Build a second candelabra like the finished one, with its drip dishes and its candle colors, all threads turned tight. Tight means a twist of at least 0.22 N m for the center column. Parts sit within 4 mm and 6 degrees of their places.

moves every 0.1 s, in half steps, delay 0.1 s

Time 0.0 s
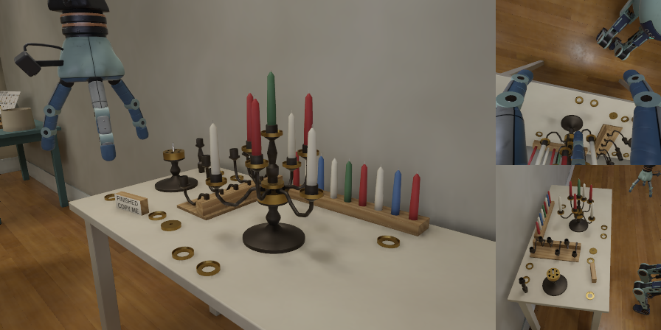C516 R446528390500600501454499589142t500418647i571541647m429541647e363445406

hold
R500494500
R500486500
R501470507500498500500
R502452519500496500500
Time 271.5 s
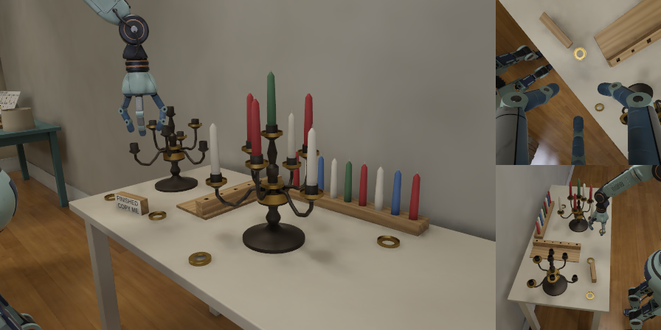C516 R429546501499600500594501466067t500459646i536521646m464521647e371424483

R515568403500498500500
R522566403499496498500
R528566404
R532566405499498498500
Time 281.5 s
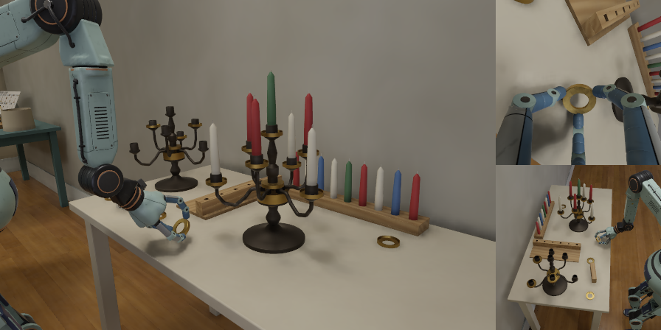C516 R453603479553567551584463460048t500470647i529517646m471517646e413474454

R484498554505500493500
R488498553507500492500
R493500549510500490500
R498502545513500490500
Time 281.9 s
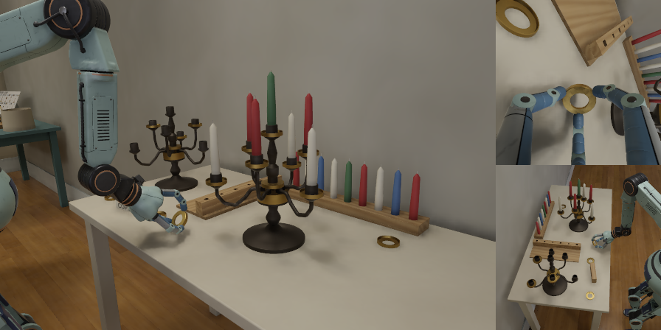C516 R451602491557561554582460458048t500470647i529517646m471517646e415477462

R504504540513500487500
R508504539514500486500
R511504540516500485500
R513504538516500485500
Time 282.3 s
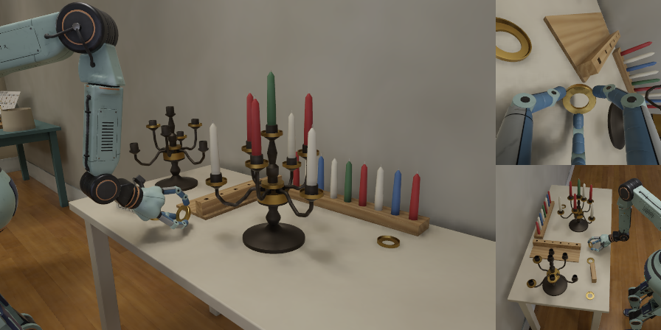C516 R453602500563550560578457454048t500470647i529517646m471517646e417485467

R512504537515500483500
R510504535513500484500
R509504531513500487500
R508504527511500488500
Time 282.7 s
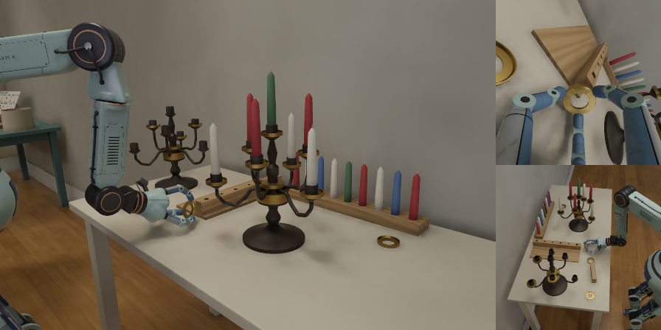C516 R455603508567536564573454450048t500470647i529517646m471517646e418494472

R507502518508500491500
R503502513
R502500506503500498500
hold
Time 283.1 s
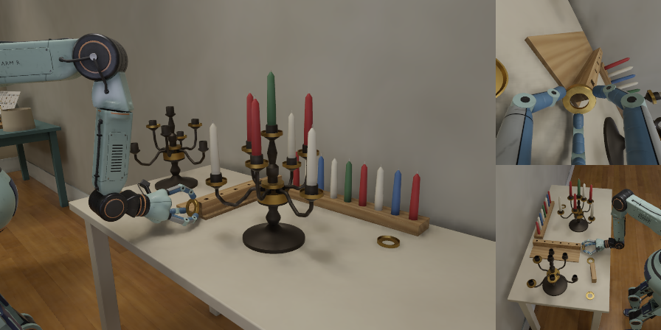C516 R456603511569531566571453448048t500470647i529517646m471517646e418497474

R499500498500500500500
hold
hold
R503502500
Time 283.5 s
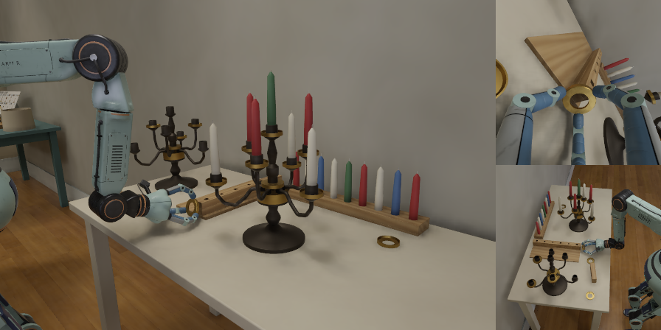C516 R456603510569531566571453448048t500470647i529517646m471517646e418497474

R506504501
R507504499
R507504499
R504506499
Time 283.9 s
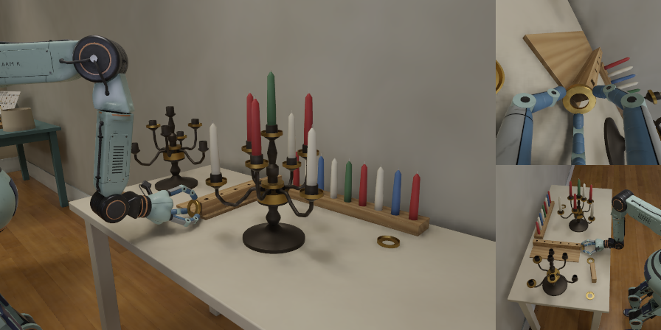C516 R457604510569531566571453448048t500470647i529517646m471517646e418498474

R503508500
R500506500
R500506500
R500504500
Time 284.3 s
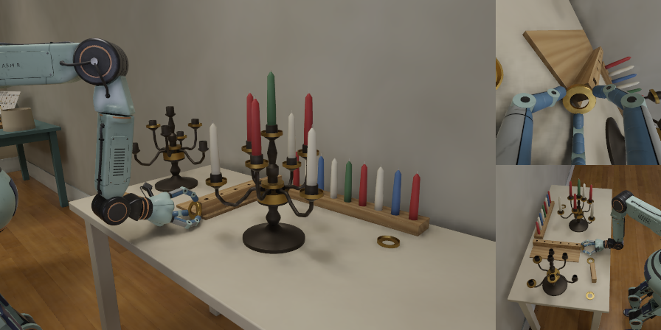C516 R458605510569531566571453448048t500470647i529517646m471517646e418499474

R500504500
hold
R500504500
hold
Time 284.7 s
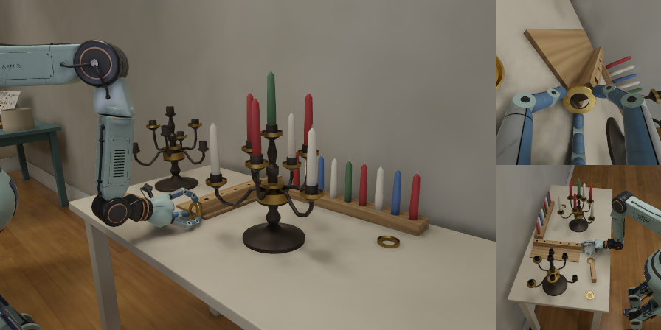C516 R458606510569530566571453448048t500470646i529517646m472517646e418501474

R500500500
hold
Ri490496497m506494498
hold
hold
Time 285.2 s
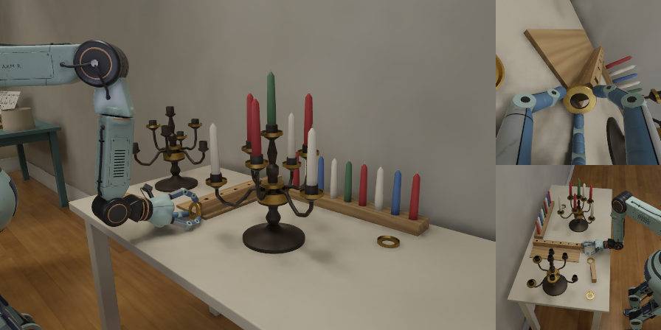C516 R458606510569531566571453448048t500470646i529517646m472517646e418500474

R500500500
Rt500505498i494496498m505496498
R500498500t500501500i498499500m502499500
R499498498t500499500i501501500m499501500
R495498497t500497500i503502500m497502500
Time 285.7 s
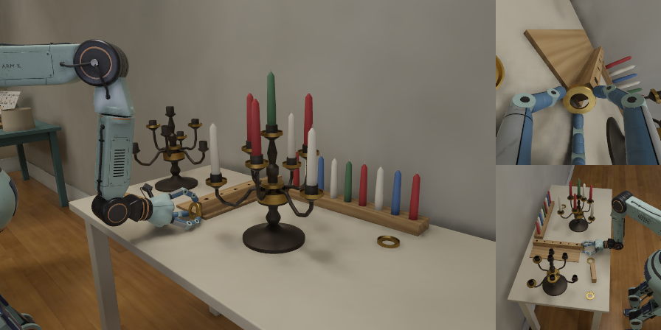C516 R458606510569531566571453448050t500469647i529517647m470517647e418500474

R492498493t500494500i505503500m496503500
R491496492t500489500i508504500m493504500
R491496492497500502500t500492500i504502500m496502500
R494492492489500512500
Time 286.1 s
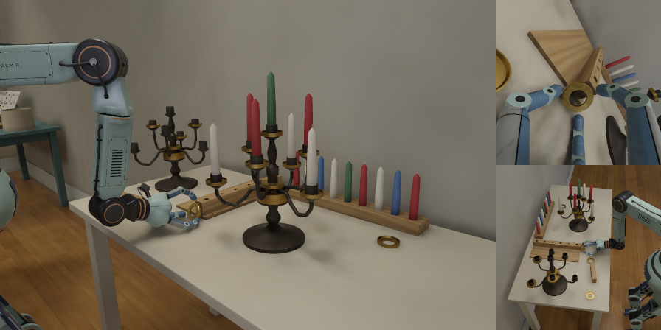C516 R456605509569532565571453448066t500460647i535521647m465520647e418499473

R495488494482500519500
R493488495477500523500
R493488495476500524500
R493486495476500524500
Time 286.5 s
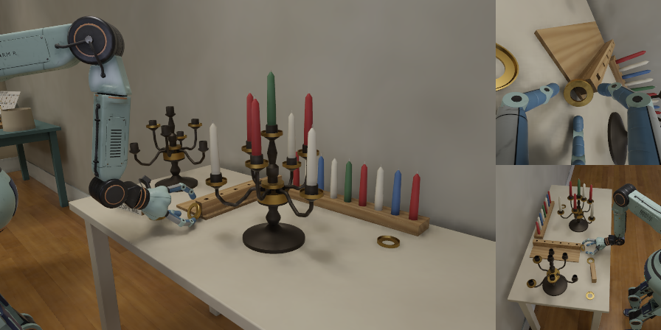C516 R454603507562552559578457455066t500459647i535521647m464520647e416484475

R496486495476500524500
R498484497474500526500
R498486497474500526500
R498486497476500524500
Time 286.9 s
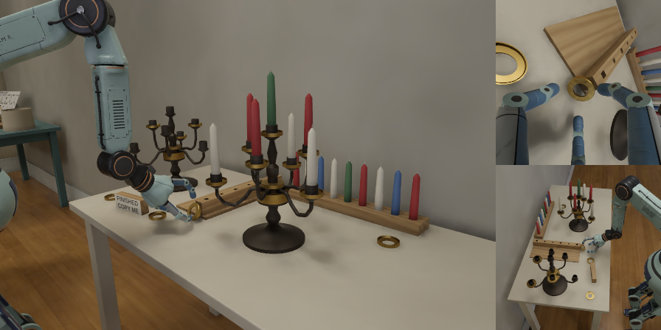C516 R453601506551572548585465462066t500459647i535521647m464520647e411470479

R500486497476500524500
R502486499476500524500
R503486500477500526500
R501488502477500526500
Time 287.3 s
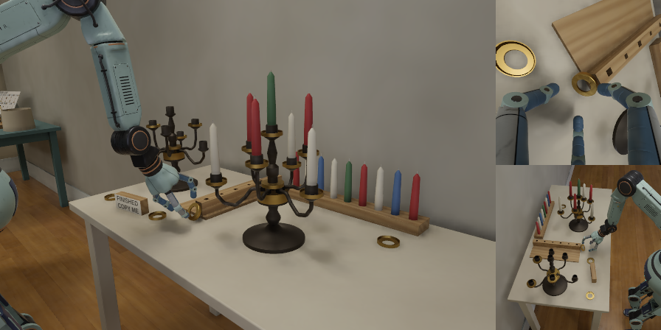C516 R452598506536587535591476467066t500459647i535521647m464520647e406461483

R503488500477500523500
R504488502482500517500
R506492501486500511500
R504494502489500512500
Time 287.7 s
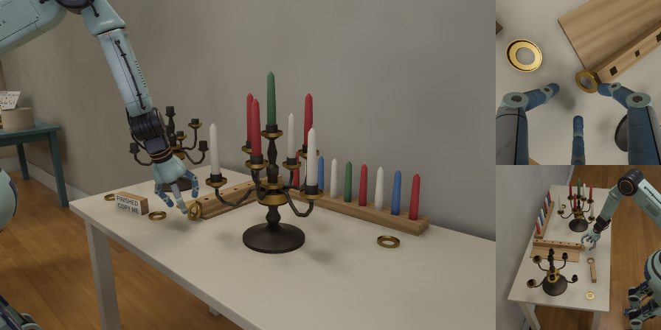C516 R453596506523595523594484470066t500459647i535521647m464520647e404458487

R504494502489500512500
R504492505487500513500
R504492505484500515500
R502492503481500518500
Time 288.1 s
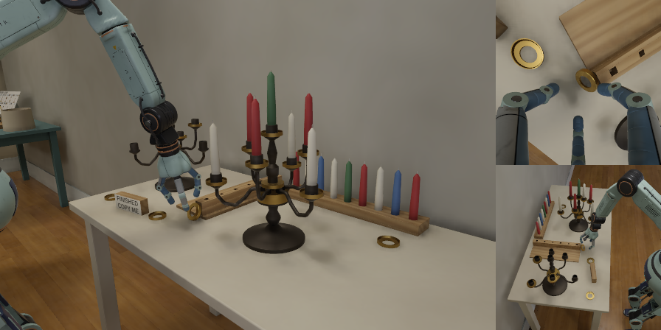C516 R453595507513598514595491471066t500459647i535521647m464520647e403458489

R504492502479500522500
R506492501481502521500
R504494499486502511500
hold
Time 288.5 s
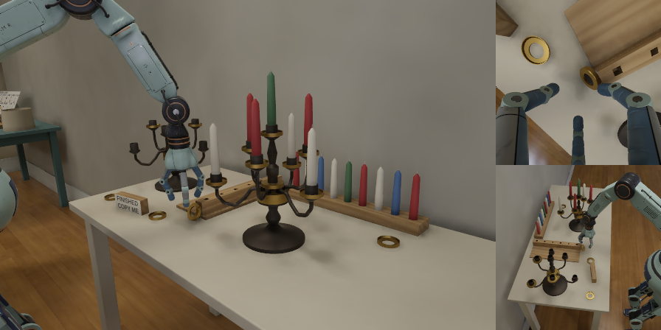C516 R454593506500600500596500471066t500459647i535521647m464520647e404461493

R500500500498500501500
hold
hold
hold
R498502504
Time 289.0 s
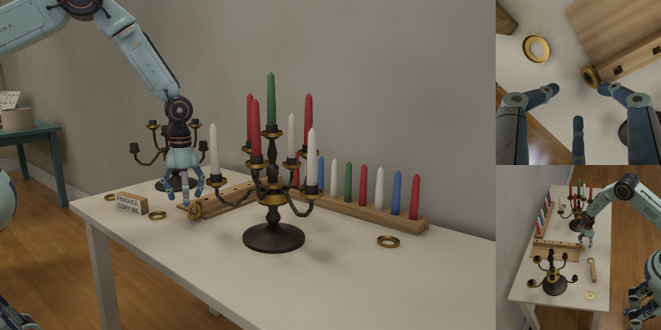C516 R454593506500600500596500471066t500459647i535521647m464520647e404461493

R495504507
R493504508
R495506509
R497508505
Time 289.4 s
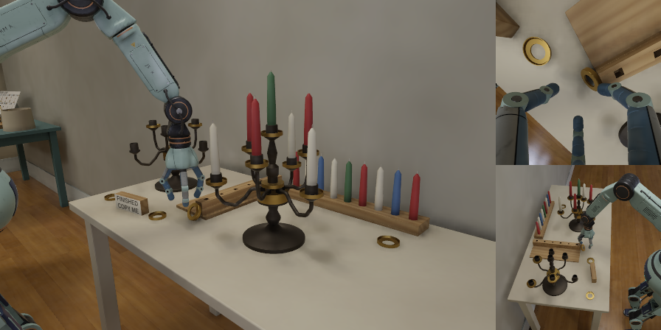C516 R453594508500600500596500471066t500459647i535521647m464520647e403461494

R498508501
R500508500
R500506500
R500504500
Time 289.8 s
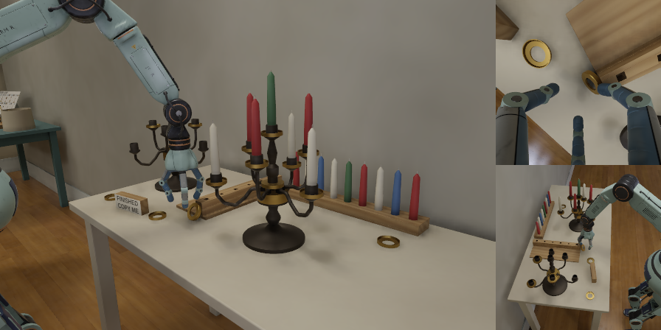C516 R452596508500600500596500471066t500459647i535521647m464520647e404463494

R500504500
hold
R500502500
R500502500
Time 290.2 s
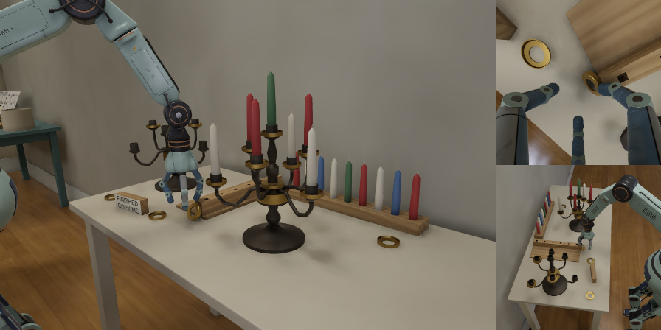C516 R452596508500600500596500471066t500459647i535521647m464520647e404463494

hold
R500502500
R500504500
hold
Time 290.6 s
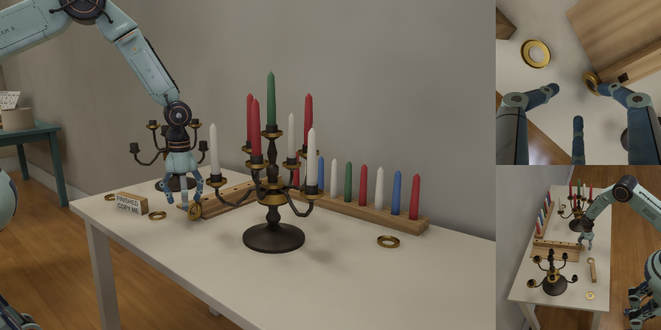C516 R452597508500600500596500471066t500459647i535521647m464520647e404463495

R500502500
R500502500
R500504500
hold
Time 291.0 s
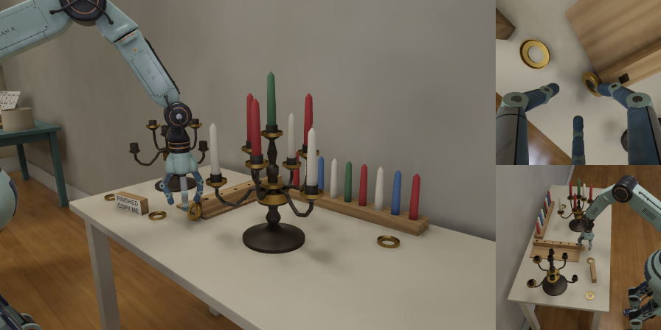C516 R452597508500600500596500471066t500459647i535521647m464520647e405464495

hold
hold
hold
R502502499
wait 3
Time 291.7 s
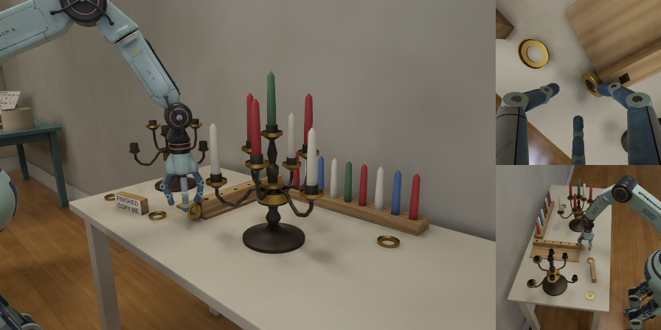C516 R453598508500600500596500471066t500459647i535520646m464520647e405464495

Ri501500500
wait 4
R500492500
R500488500t500494500i507503501m495503500
R505490496t500491500i508505500m492505500
R512496493500502500500
R523498487500504500500
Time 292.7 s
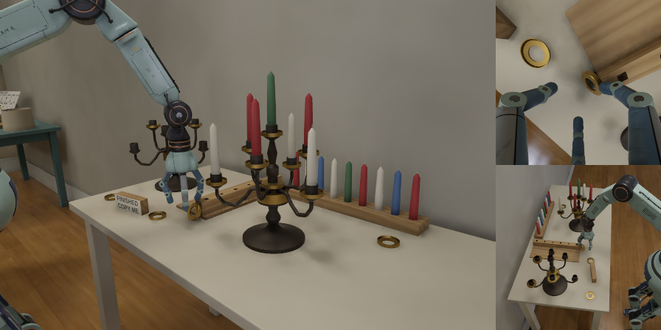C516 R453596508500600500596500471075t500454647i540523647m461522647e404463494

R529500482500506500500
R532500479502506499500
R532504479502506499500
R526514484500506500500
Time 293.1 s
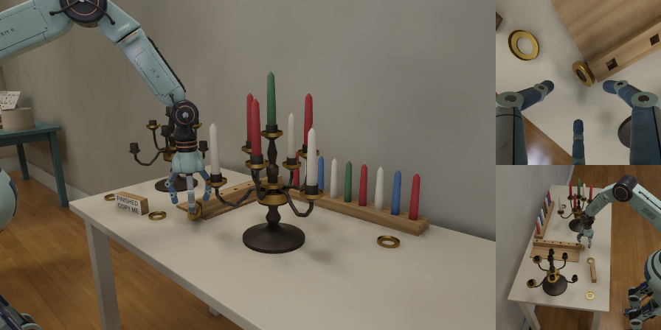C516 R460596504500600500594500467084t500450647i543525646m457525647e407466491

R518526488
R509538495
R503544500
R501542502
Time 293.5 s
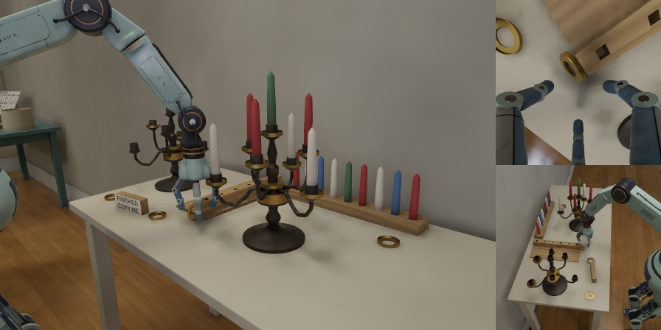C516 R463602502500600500594500465084t500450647i543525646m457525647e410473490

R501536502
R501524502
R501514502
hold
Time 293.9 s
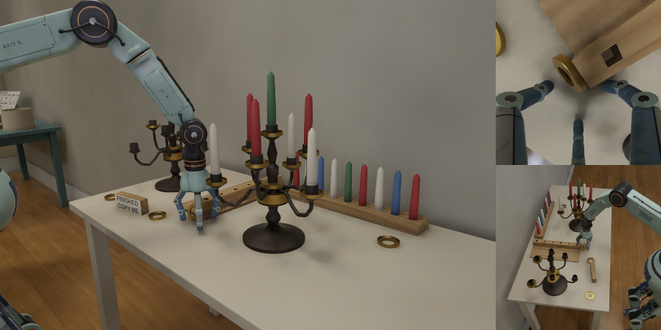C516 R463609502500600500594500465084t500450647i543525646m457525647e411478490

R500502500
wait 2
R501500502
R502500503
R507502505
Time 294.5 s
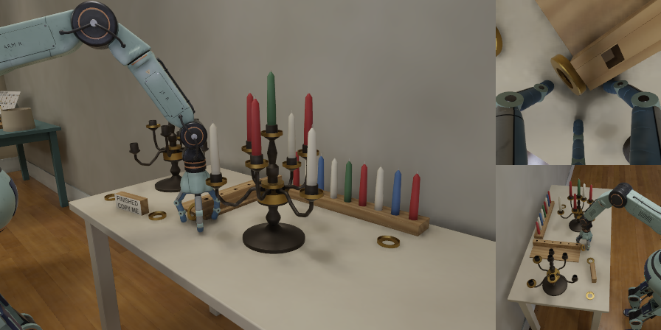C516 R464609502500600500594500465084t500450647i543525646m457525647e412478491

R508500507
R508500507
R505500506
R505500506
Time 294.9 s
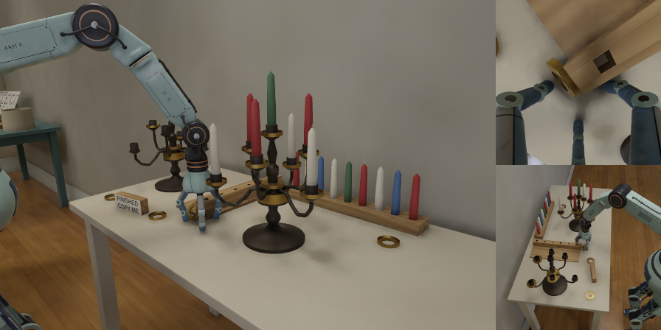C516 R465610503500600500594500465084t500450647i543525646m457525647e412480491

R507500505
R507500505
R508500507
R508500507
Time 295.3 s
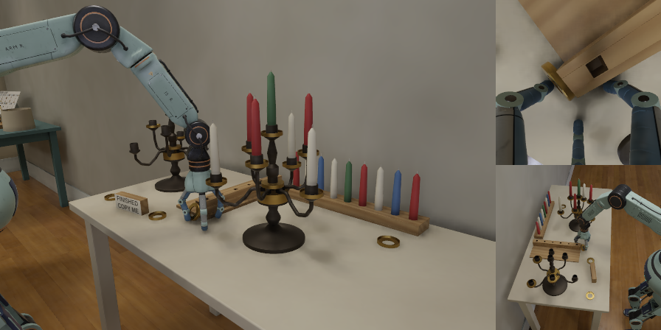C516 R466609505500600500594500465084t500450647i543525646m457525647e412481492

R505500506
R505500506
R508500507
R508500507
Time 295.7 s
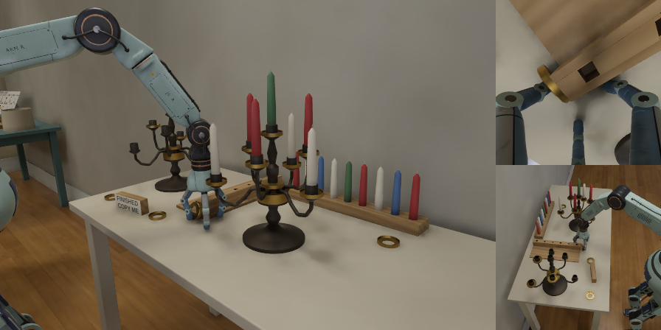C516 R468610506500600500594500465084t500450647i543525646m457525647e412482492

R508500507
hold
R502500503
hold
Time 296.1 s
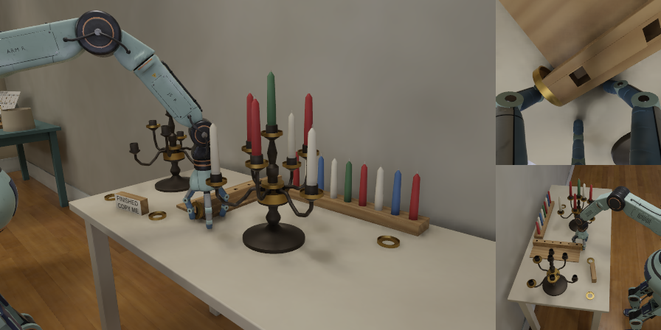C516 R469610507500600500594500465084t500450647i543525646m457525647e412483493

hold
hold
R488500489
R477498475
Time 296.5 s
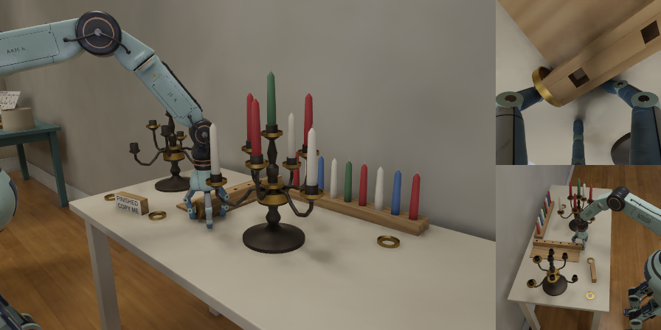C516 R469610507500600500594500465084t500450647i543525646m457525647e412482492

R471496467
R468496464
R467494465
R468492467
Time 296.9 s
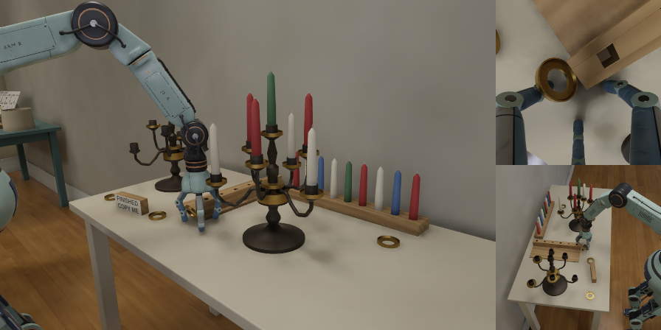C516 R463609500500600500594500465084t500450647i543525646m457525647e411476489

R474486474
R481484482
R490484490
R495488494
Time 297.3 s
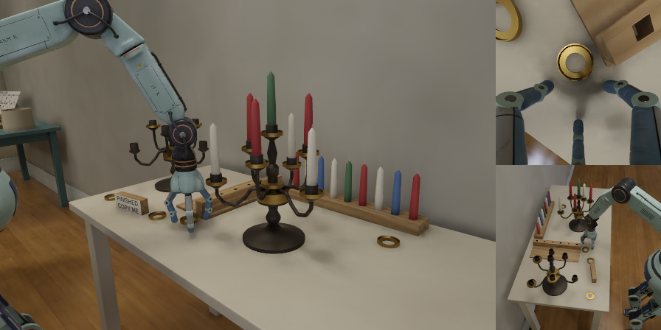C516 R457606495500600500594500465084t500450647i543525646m457525647e410471487

R499492498
hold
hold
hold
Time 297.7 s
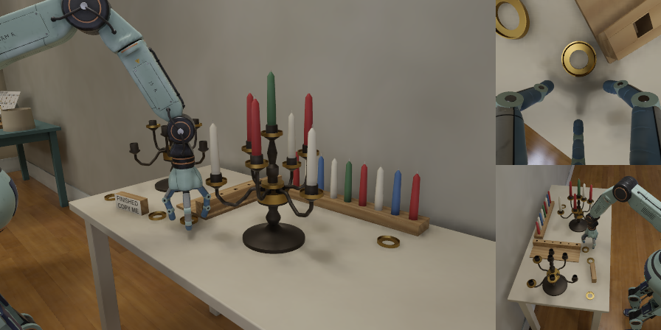C516 R457605495500600500594500465084t500450647i543525646m457525647e410470487

R500492500t500505500i496497500m504498500
R500482500500502500500
R498476504500510500500t500505500i496497500m504498500
R499472508500518500500t500505500i496498500m504497500
R498472517500530500500t500501500i498499500m502499500
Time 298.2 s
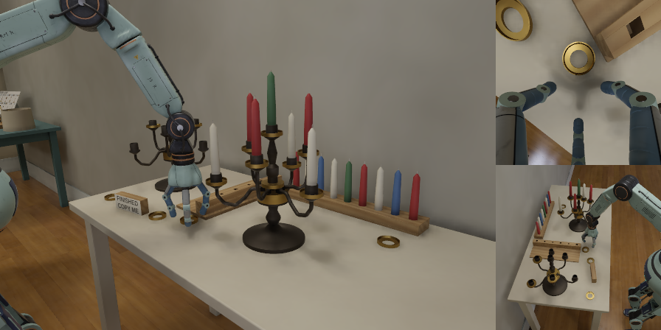C516 R457601495500600500592500460075t500455647i540523646m460523647e408466487

R496476524500540500500t500505499i493497499m507496499
R497484531500552500500t500502500i498499500m502499500
R496494534500560500500t500506499i494496499m506496499
R496498534500562500500t500500501i501500500m499500500
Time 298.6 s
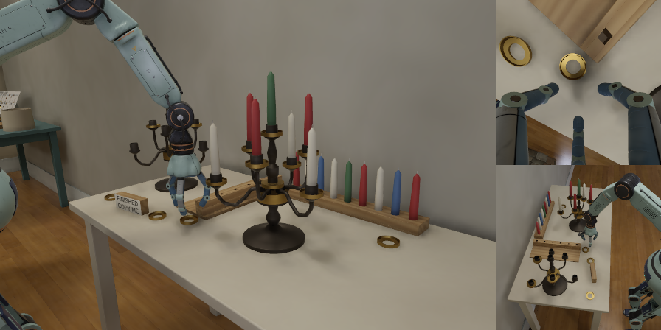C516 R456596501500600500574500432066t500459646i535521646m465520646e406464490

R496500534500562500500t500499500
R497510531500554500500
R497520525500544500500i501501501
R497528515500530500500
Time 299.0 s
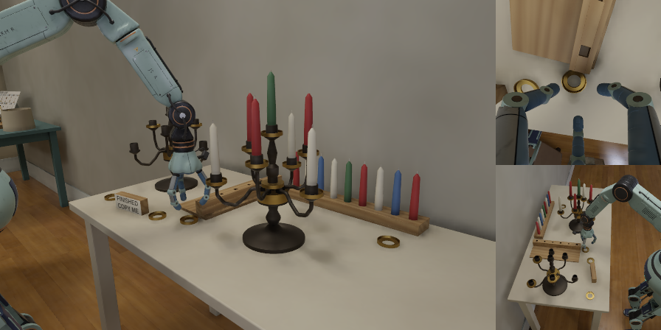C516 R455597508500600500539500408066t500459646i536520646m464520646e406466494

R497530510502518499500
R499526506502508499500
R500518503
R500510500
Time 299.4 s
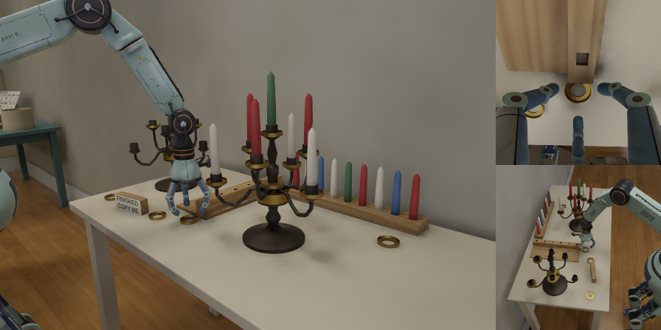C516 R455603510500600500527500404067t500459646i536521647m464520646e407470496

R499504498500500500500
hold
hold
hold
R499504498
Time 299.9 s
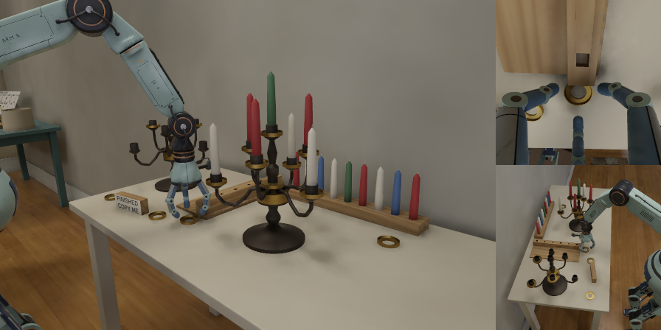C516 R455604509500600500527500404067t500459646i536521647m464520646e407470496

R499508498
R498510497
R499510496
R500510497
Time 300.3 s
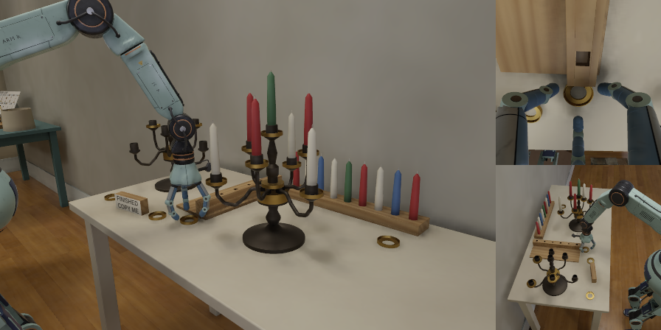C516 R454606509500600500527500404067t500459646i536521647m464520646e408471495

R500508500
R498508501
R500508500
R500508500
